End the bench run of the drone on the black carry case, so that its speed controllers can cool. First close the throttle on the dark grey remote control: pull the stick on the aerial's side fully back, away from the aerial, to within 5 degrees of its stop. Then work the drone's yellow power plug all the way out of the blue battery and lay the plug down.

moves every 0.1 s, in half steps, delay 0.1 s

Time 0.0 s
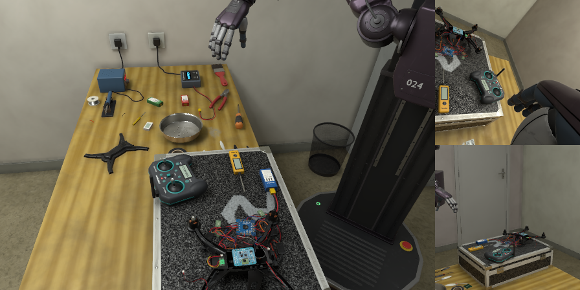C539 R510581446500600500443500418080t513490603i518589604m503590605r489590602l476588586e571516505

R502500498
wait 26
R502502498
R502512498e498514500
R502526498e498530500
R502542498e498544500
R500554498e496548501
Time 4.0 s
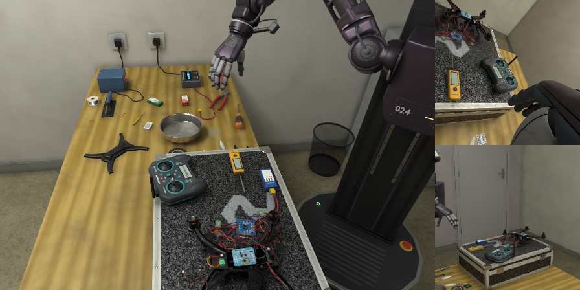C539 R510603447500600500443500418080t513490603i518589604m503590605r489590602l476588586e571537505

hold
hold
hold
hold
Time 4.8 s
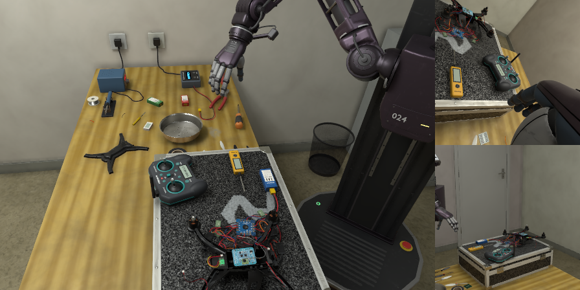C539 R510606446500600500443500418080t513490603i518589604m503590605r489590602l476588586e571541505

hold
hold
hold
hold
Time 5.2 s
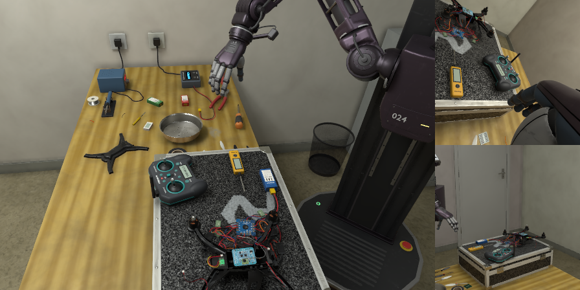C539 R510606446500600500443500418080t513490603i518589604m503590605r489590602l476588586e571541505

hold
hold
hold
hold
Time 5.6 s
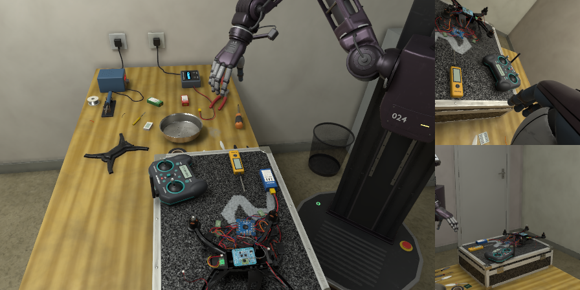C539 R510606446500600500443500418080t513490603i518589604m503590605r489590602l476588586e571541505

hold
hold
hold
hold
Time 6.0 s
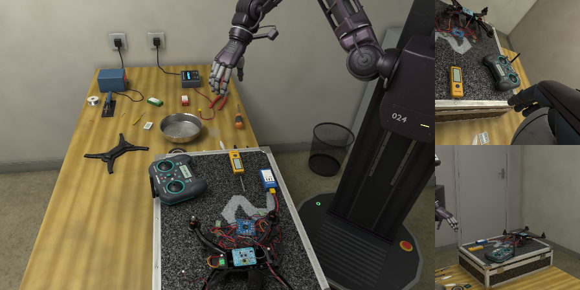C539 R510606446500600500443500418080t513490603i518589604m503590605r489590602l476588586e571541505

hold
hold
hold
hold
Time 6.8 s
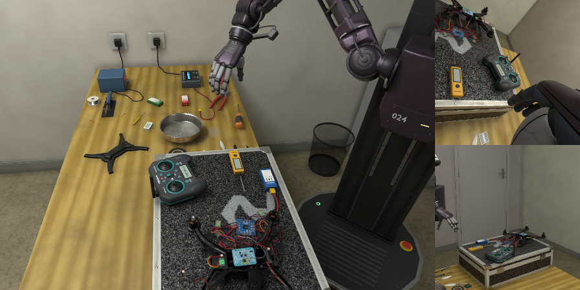C539 R510606446500600500443500418080t513490603i518589604m503590605r489590602l476588586e571541505

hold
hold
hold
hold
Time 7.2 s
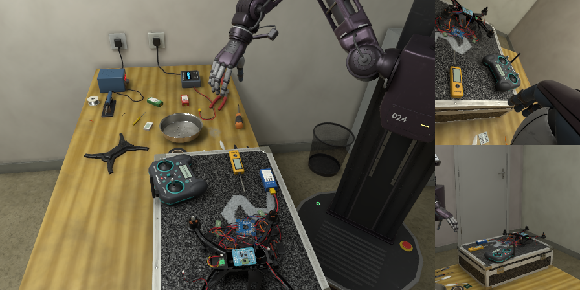C539 R510606446500600500443500418080t513490603i518589604m503590605r489590602l476588586e571541505

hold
R493502479493502504500t500511501i500488501m500488500r500488500l500491504
R486504458485506507500t500506502i500497501m500498500r500494500l500496502
R477506434476508510500t500523503i500488502m500493500r500493500l500495503
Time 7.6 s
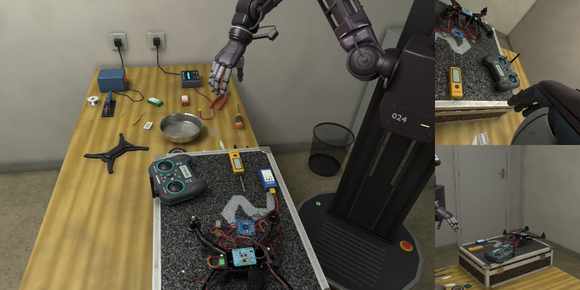C539 R509606444499600497442497419075t513495604i518582606m503584605r490584602l476583588e570541504

R472508416470510513500t500504500i500497500m500495500r500496500l500497502e462494460
R468510407470512513500t500500499i500497499m500496500e455484439
R465512403476516514500i500501499m500496500
R463510402488518509500t500502500i500499500
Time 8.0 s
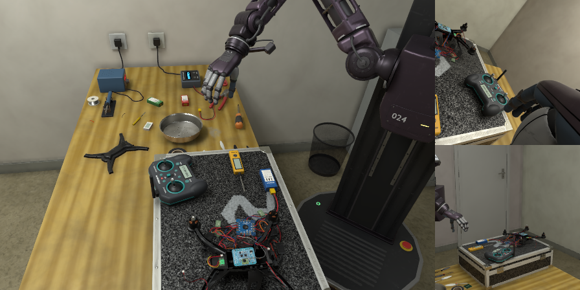C539 R504608430491598481438480424062t513503606i518578606m503579605r490579602l476580590e564540497

R464510397497520507500t501523499i500489501m500492500
R464510395501520506500t500506500i500497500m500498500e467476364
R466510395503520505500t501517498i500490499m500495499e472490369
R469508409503518503500t500487499i500506499m500504500e476504395
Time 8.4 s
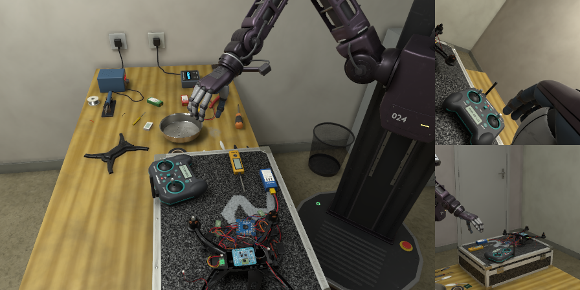C539 R496610410483596479430473434046t513514605i518572606m503574605r490578602l476578591e556534474

R473506420503516503500e476514421
R476508423501514504500m500504500e472526441
R473514418501512504500e466536440
R470518413500510502500e463546439
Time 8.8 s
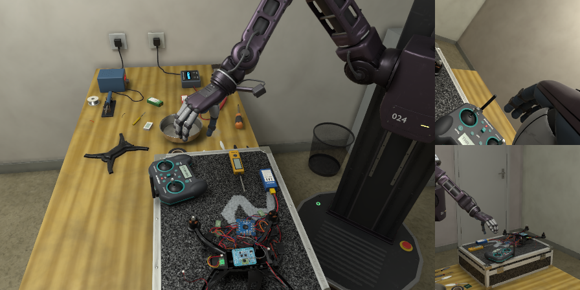C539 R489612394479596483423473442061t513503605i518577605m503577605r490578602l476578591e551536456

R475520426e466544450
R483518444500504500500e473538465
R491508471
hold
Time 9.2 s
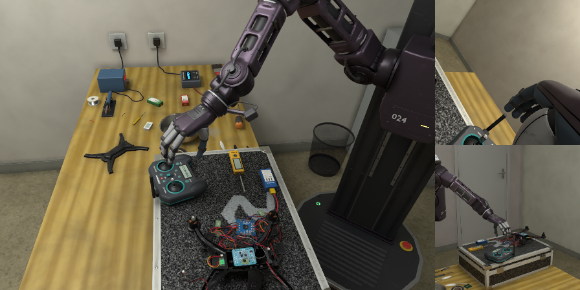C539 R483616379478596485421473445063t513502604i518577605m503578605r490578602l476578591e545543445

R502498500
hold
hold
hold
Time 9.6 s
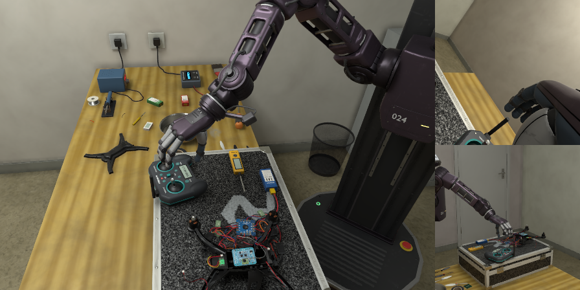C539 R483616378478596485421473446063t513502604i518577605m503578605r490578602l476578591e544545444

hold
hold
hold
hold
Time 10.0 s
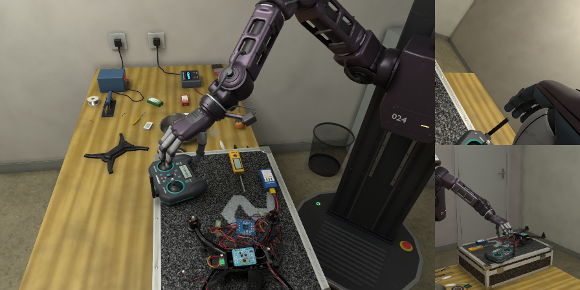C539 R483616378478596485421473446063t513502604i518577605m503578605r490578602l476578591e544545444

R500514498
R497534497e467540518
R493556497e452564525
R491562498e452572525
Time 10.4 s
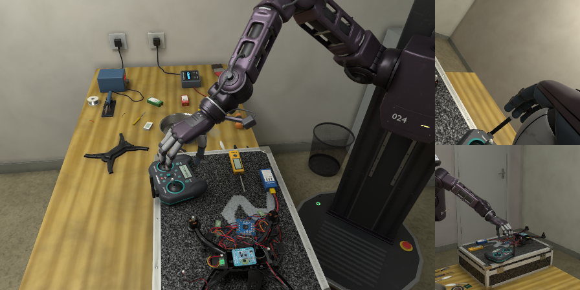C539 R483619377478596485421473445063t513502604i518577605m503578605r490578602l476578591e541548445

R496552499e463560519
R500536500e476542514
R502526500
R502522500
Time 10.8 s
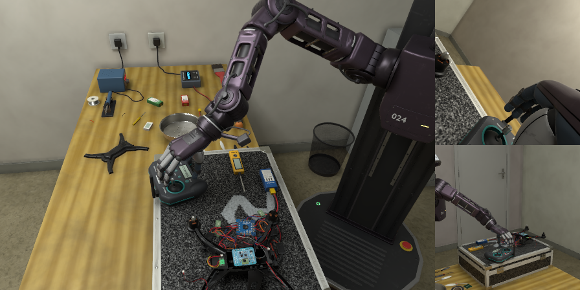C539 R481631377478596485421473446063t513502604i518577605m503578605r490578602l476578591e534560449

R502516502500502500500
hold
hold
Rt501497500
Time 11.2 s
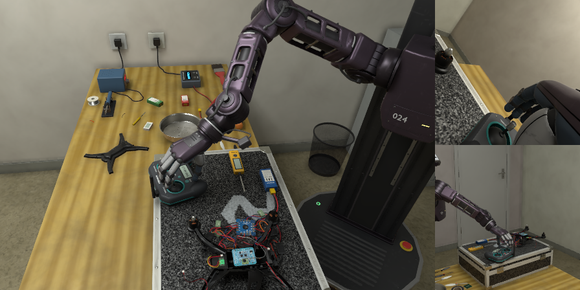C539 R482631377478596485420473446061t512503604i518577605m503578605r490578602l476578591e533560449

hold
Rt501496501
Ri500487500m500487500r500488500
Ri501486501m499489502r499485501
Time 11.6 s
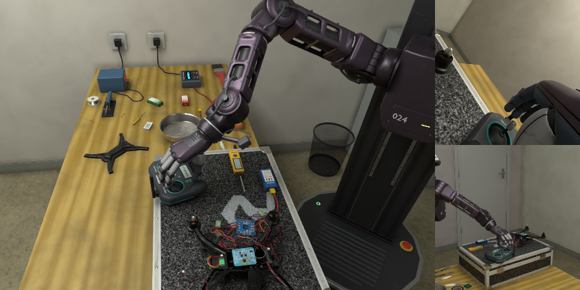C539 R482631377478596485420473446062t512503604i518577605m503578605r490578602l476578591e534560449

Ri502488501m500484497r498485500
Ri501490501m500484496r499487500
Ri500489500m500483495r500487499
Ri499488499m500484493r501487498
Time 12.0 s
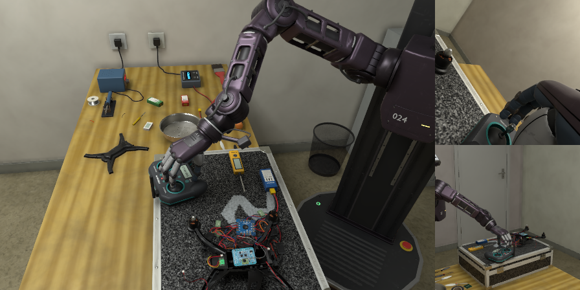C539 R482631377478596485420474446043t512503605i519561607m503558603r488559603l476578591e534560449

Ri499487498m501485492r502487497
Ri499487497m501486492r501489497
hold
Rm501493497
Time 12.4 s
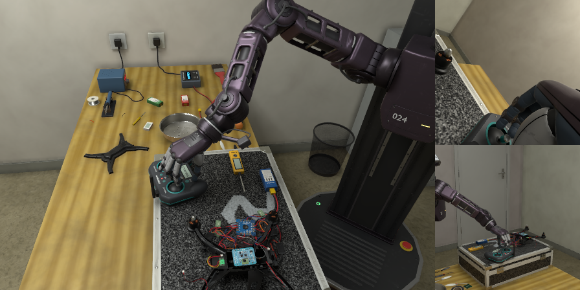C539 R481631377478596485420473446030t512503605i518547605m503545597r490545600l476578591e534560449

hold
hold
hold
R502514500t500499500m501498499
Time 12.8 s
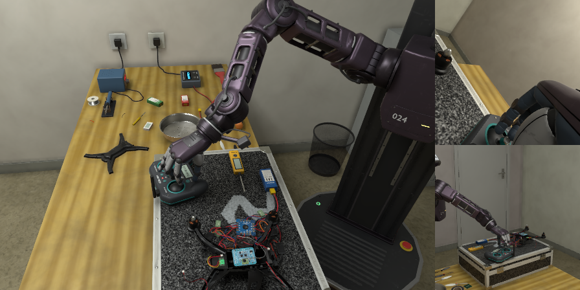C539 R481631377478596485420473446029t512501605i518542603m503542597r490542599l476578591e534560449

R502508500t500501500m499500500l500501500
R500496498t500498500i500502500m499502500r500502500l500502499
R498480498t500495500i500505500m499504501r500505500l500504498
R500456500t500491498i501517501m497517504r498517502l500506497
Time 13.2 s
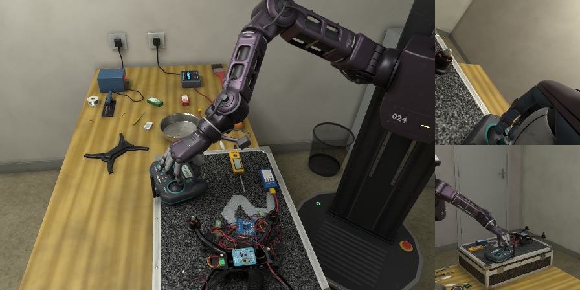C539 R481631377478597485420474446029t512501605i518542603m502543597r490542599l476579590e534560449

R504440501t500493499i500526503m497524507r499526503l501503499e509476521
R506454501t500498500i500527502m499522506r499522503l501498501
Rt500503500i499518500m502516503r500517501l501497502
Rt500507500i500509499m502510501r501510500
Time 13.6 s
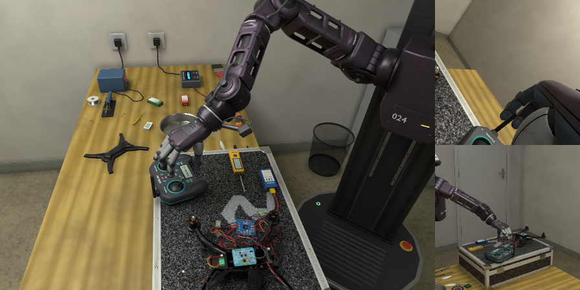C539 R481622377478596485420473446061t512492604i518567606m500565603r488565602l476583589e535556451

Rt500508500m503506501r501507500l500497501
Rm502504501r501504500l500498501
Ri500501500
hold
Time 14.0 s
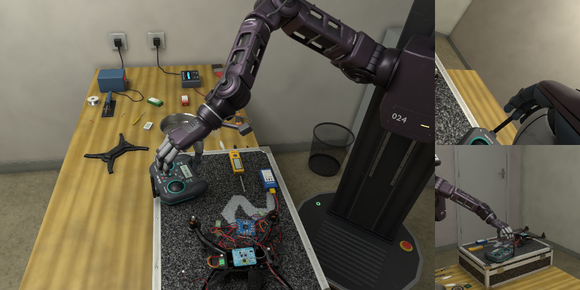C539 R481622377478596485420473446062t512501604i518576605m503576605r489576602l477577591e536556451

R504498501
hold
hold
hold
hold
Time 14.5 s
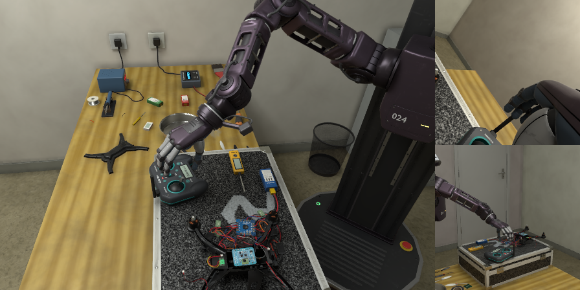C539 R482622377478596485420473446062t512502604i518576605m503576605r489576602l476578591e536555451

Rt500499500i499502500m500495499r500499500
Rt500495500i497506500m500481493r500486497l501493502
Rt500491500i496510500m501464475r501465483l503473500
Rt500490499i496510499m502467463r502460463l506456482
Rt500493499m502481469r502474459l505463462
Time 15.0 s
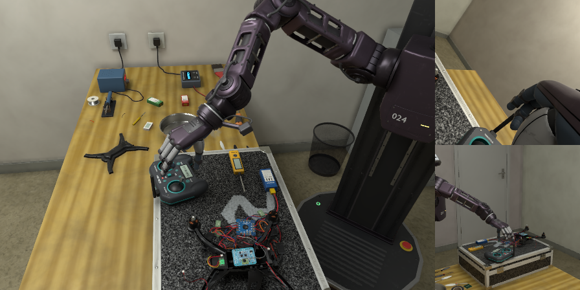C539 R481622377478596485420473446059t512495605i515585605m504547590r490551593l479560593e536555451

Rr501491474l502482463
Rm500498494l500499478
Rm500500496r500500498l500502492
Rr500500498
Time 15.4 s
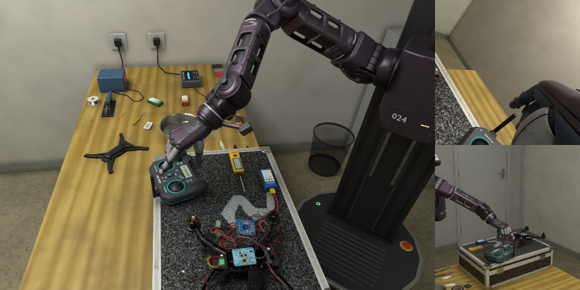C539 R481622377478596485420473446059t512490603i513588604m505536564r491533559l482533552e536555451

R506498501t501511501i500494501r500500496l500500498
R521498503500504498500t501516501i500488501
R540496505501508494500i500488500
R561494508502514489500t500511500e503494520
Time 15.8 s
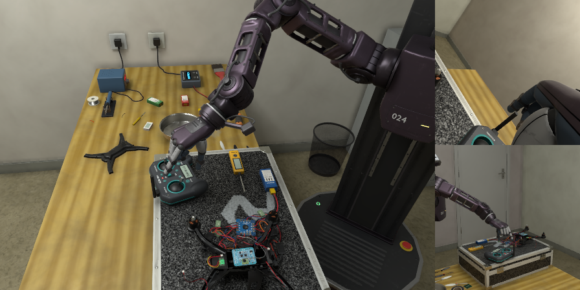C539 R484622377478596485419474448043t513502605i513578607m505537563r491533556l482533550e536555452

R578494511501518487500t499513500i499492499e503494522
R585498513501520485500t499514500i499488500
R587500513500520484500t500511500i500487500
R585504511502520483500t500509500i500488500e508486500
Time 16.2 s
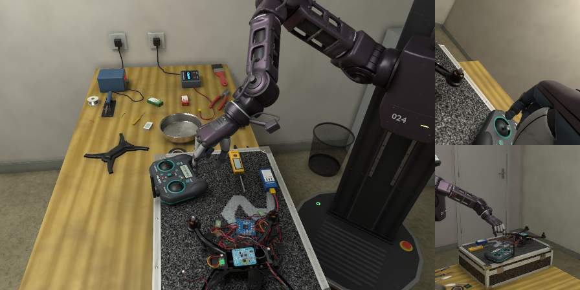C539 R499621379485598488411481458022t512517605i512566605m505537563r491533555l482533550e537553455

R585510513503520485500t501502499i501495499e500500500
R585516511501520485500t502517495i503482495m500500498r500501498l501501498
R583520512501518485500t500503499i501496499m500500499r500501500l501500500
R583520512500518484500t501517495i502484495m500500498r500500499l500500499
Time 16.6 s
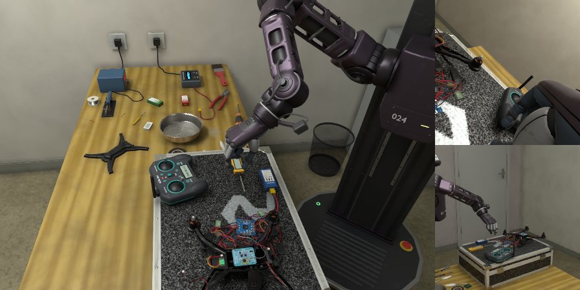C539 R515623382494599489405491471003t514528603i514551603m505537562r491534554l482533549e538552455

R579520513503518485500t499495503i498505503m500500501r500500501l500500501
R564516510501516487500t501508498i501493498m500500499r500500499l500500499
R549512507502512489500t499494502i498507502m500500501r500500501l500500501
R528506504t499494501i499506501
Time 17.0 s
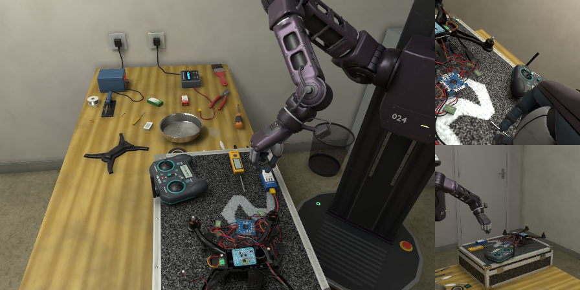C539 R530627384501599490402500482000t514533603i514547603m505537561r492534554l482533549e539550450

hold
hold
Ri500501501
R502500500
R505508495
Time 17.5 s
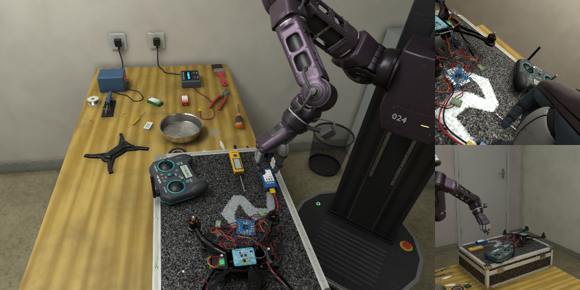C539 R532628384503599490401502483007t512525604i513554605m505537562r492534555l482533550e539549449

R512522489
R517534484
R519540483e492524465
R515538486e485534473
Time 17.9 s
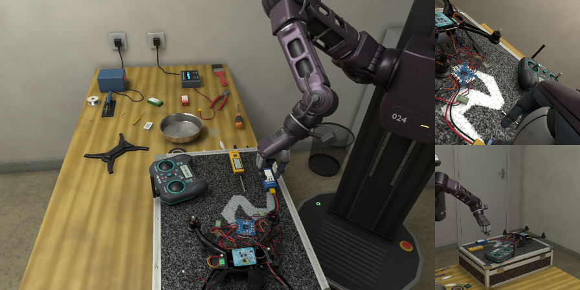C539 R534632382503599490401502483008t512525604i513554605m505537562r492534555l482533550e539551445

R508532492e482534486
R503526497e486528493
R502522502
R501518506
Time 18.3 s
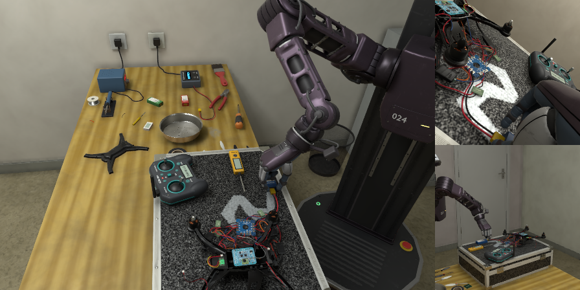C539 R535639380503599490401502483008t512525604i513554605m505537562r492534555l482533550e536557441

R500514510
R500506510
R502502508
hold
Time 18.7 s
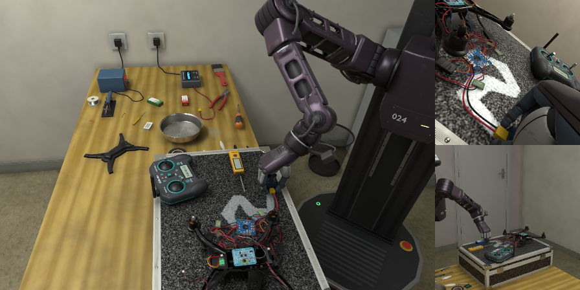C539 R535641382504599490401502483008t512525604i513554605m505537562r492534555l482533550e535559441

Ri499500500
hold
Rt500504500i500495500
hold
Rt500504500i501494500
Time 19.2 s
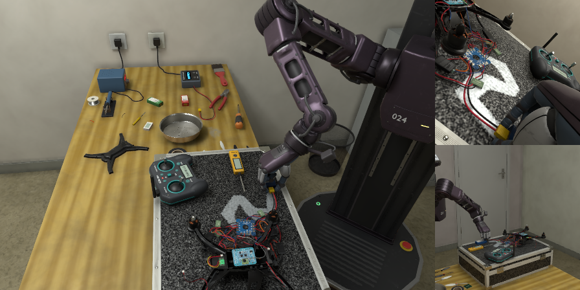C539 R535641382503599490401502483005t513527604i513553606m505537562r492534555l482533550e535559442

Rt500504500i501493499
R502502500t500504500
Rt500505498i501492497
Rt502517493i503482492m500500498r500500498l501500498
Rt503527487i505473486m500500497
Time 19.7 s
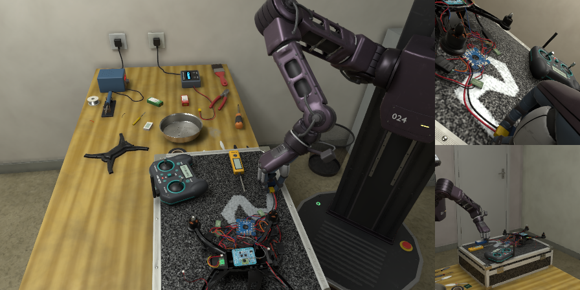C539 R535641382503599490401502483001t513529605i513549606m505537562r492534555l482533550e535559442

Rt504529485i506472484r500500497
Ri506472484m500500497l501500498
Rr500500498
Rm500500497r500500498l500500498
